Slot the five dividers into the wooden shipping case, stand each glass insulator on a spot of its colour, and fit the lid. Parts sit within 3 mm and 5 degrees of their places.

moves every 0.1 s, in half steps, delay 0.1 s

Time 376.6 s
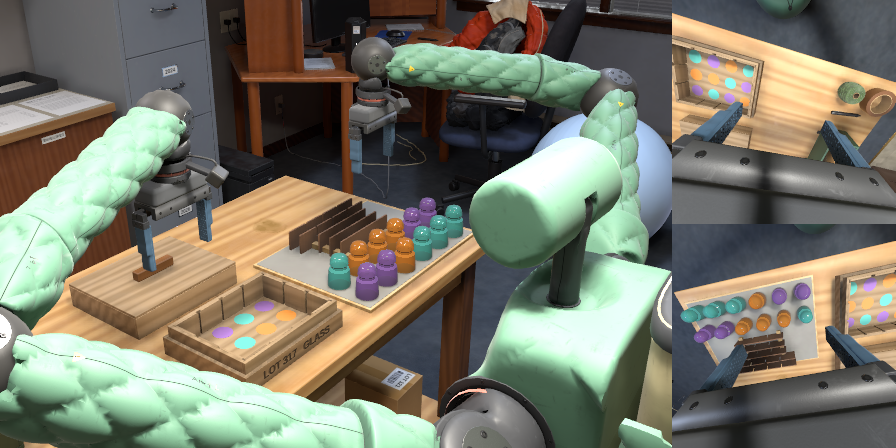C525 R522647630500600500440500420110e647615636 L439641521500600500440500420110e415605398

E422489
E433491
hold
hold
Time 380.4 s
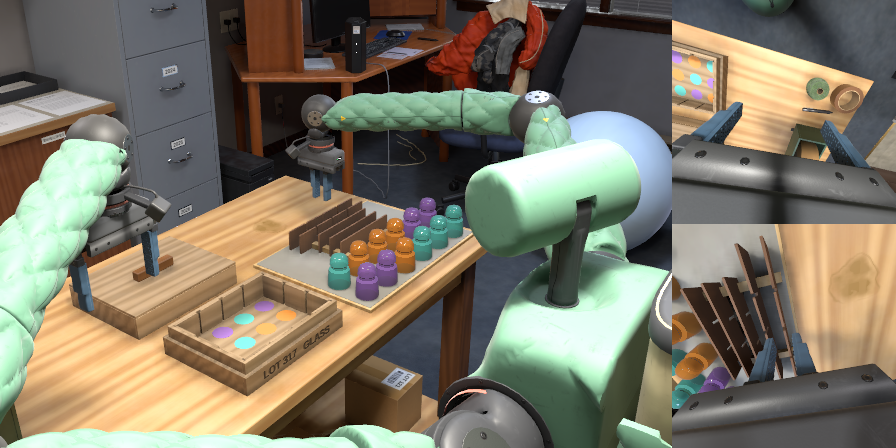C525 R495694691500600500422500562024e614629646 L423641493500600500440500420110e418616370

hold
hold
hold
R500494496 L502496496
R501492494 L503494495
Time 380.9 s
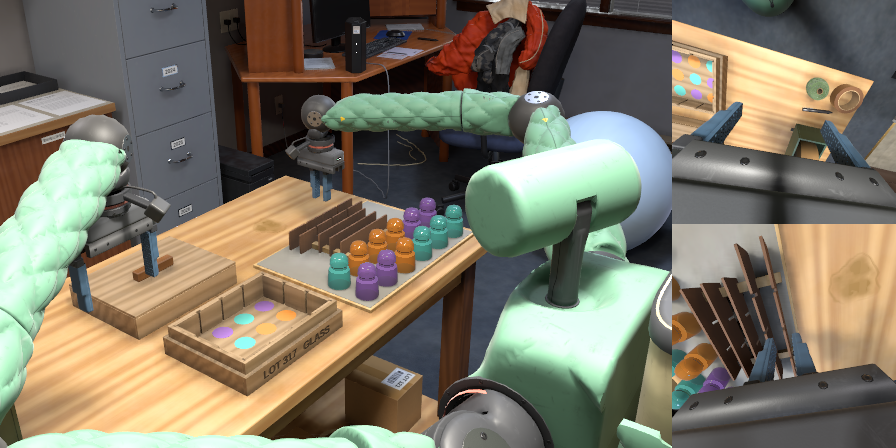C525 R494694691500600500422500562024e613629646 L422641493500600500440500420110e418616370

hold
hold
hold
R501510498
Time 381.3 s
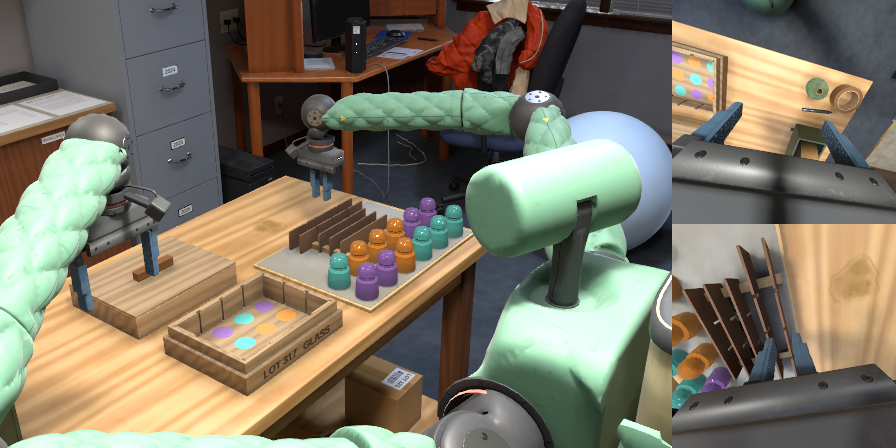C525 R494693691500600500422500562024e614629646 L423640493500600500440500420110e418616370

R501524498
R501540498
R501548498
R501552498
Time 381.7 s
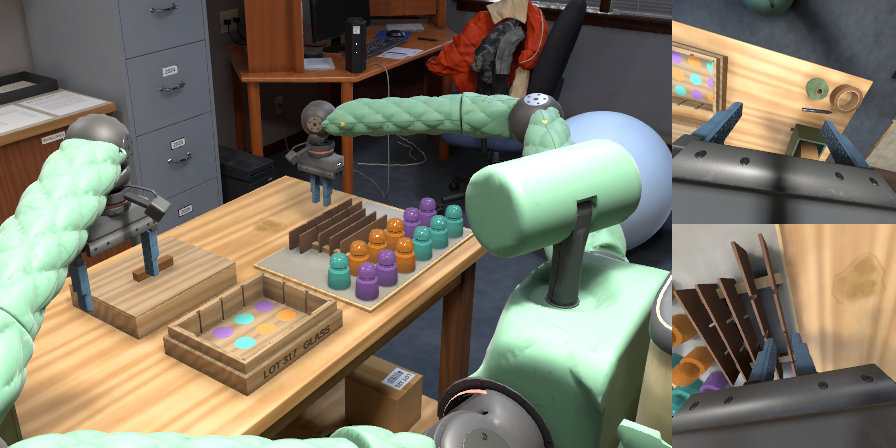C525 R494698691500600500422500562024e613631647 L423640493500600500440500420110e418616370

R502546496e479516505
R502532496
R502518496500500500476 L500498496
R501510498
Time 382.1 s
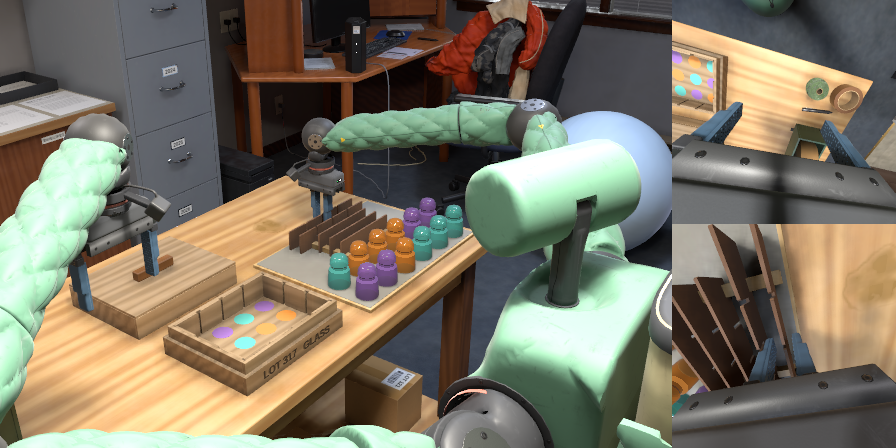C525 R494709691500600500422500562024e613634648 L423640493500600500440500420110e418616370

hold
hold
R502496496
hold
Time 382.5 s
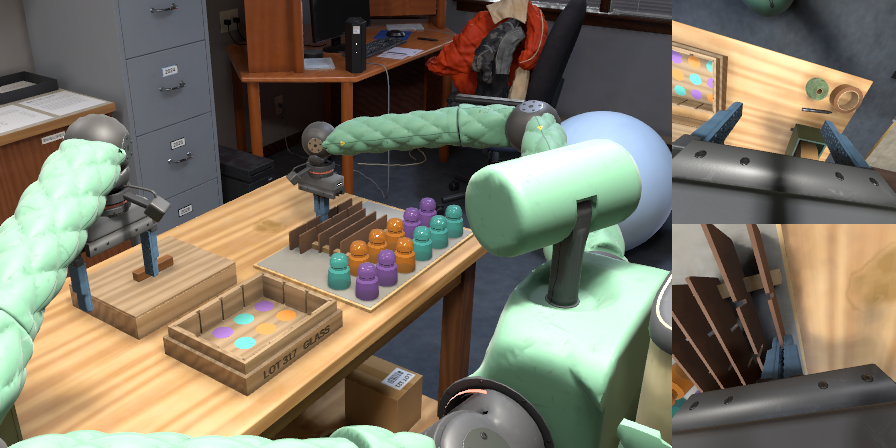C525 R494710691500600500422500562003e613635648 L422641493500600500440500420110e418616370

hold
hold
hold
R501478498
R501454498
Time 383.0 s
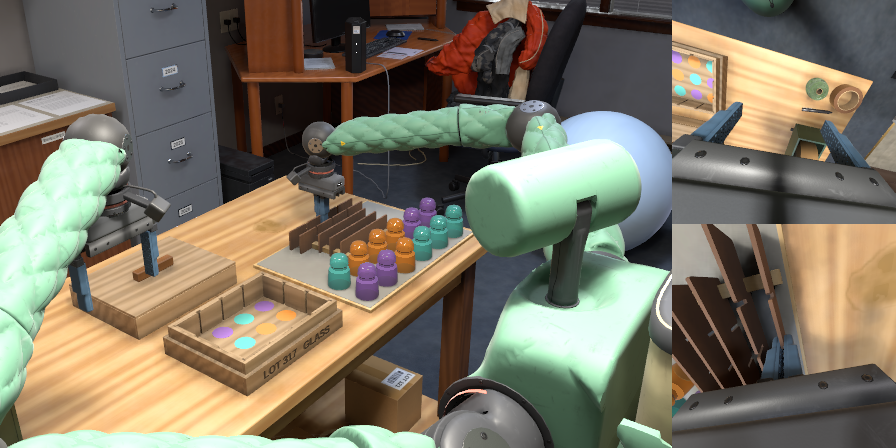C525 R494709691500600500422500562003e613634648 L422641493500600500440500420110e418616370

R500424496
R498406490e486468492
R492402473e482462491
R484416453
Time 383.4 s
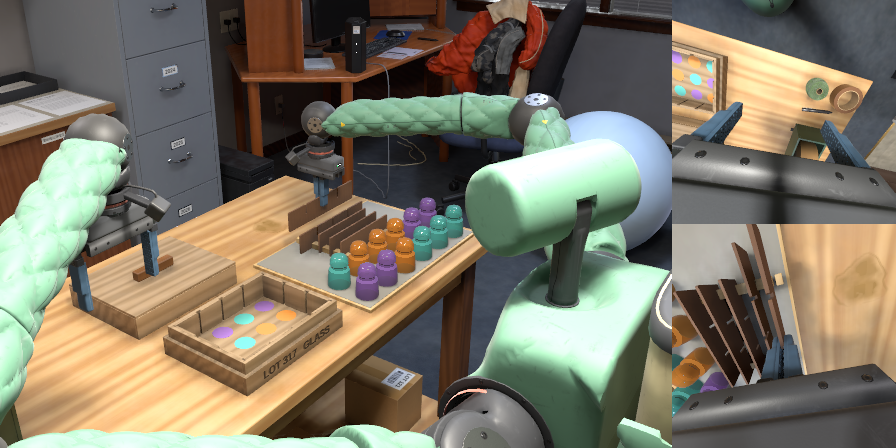C525 R494693689500600500422500562003e614628646 L423640493500600500440500420110e418616370

R473438427
R466458407
R464480394e469480495
R463490392e464480495
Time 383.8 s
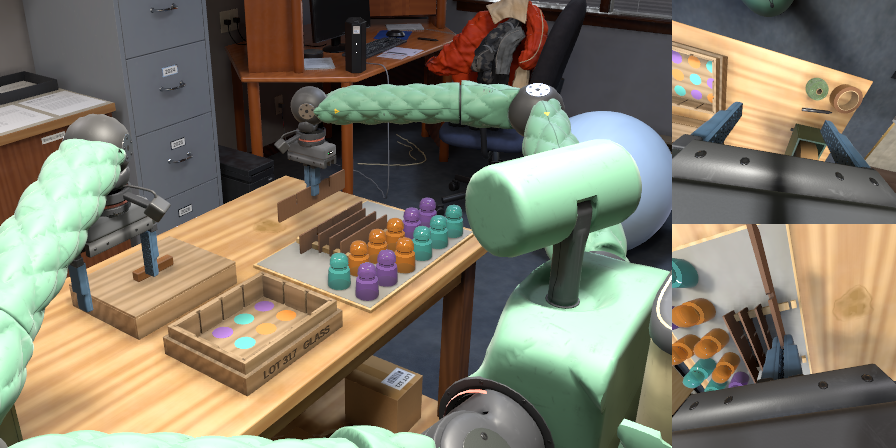C525 R487684672500600500422500562003e612623645 L422641493500600500440500420110e418616370

R465494393e462484495
R463496392e457486495
R463498392e453486495
R462498389e449484493
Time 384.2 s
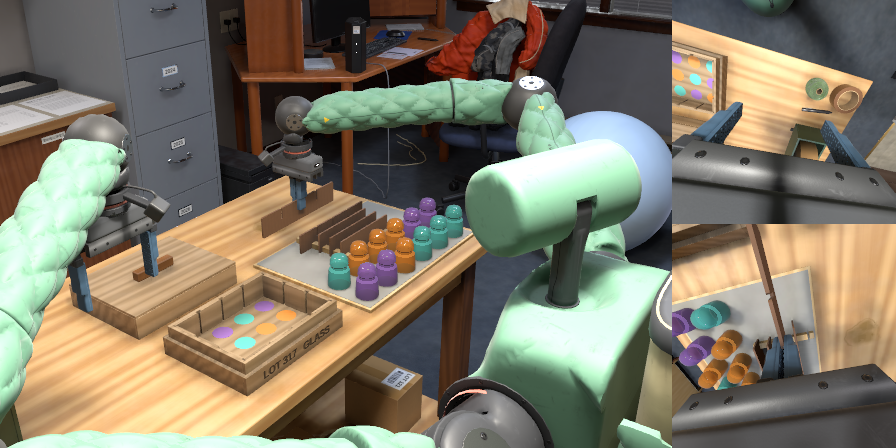C525 R480684650500600500422500562003e606619643 L422641493500600500440500420110e418616370

R461498391e446484491
R463496392e442484489
R465496393e439480488
R463496392
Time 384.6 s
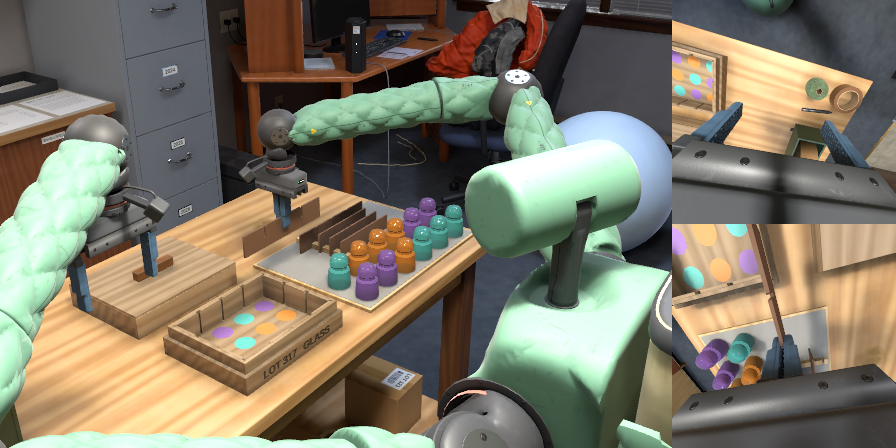C525 R471684628500600500422500562003e597615641 L422641493500600500440500420110e418616370

R463496392
R463498392
R464498394e427480479
R465498393e425478476
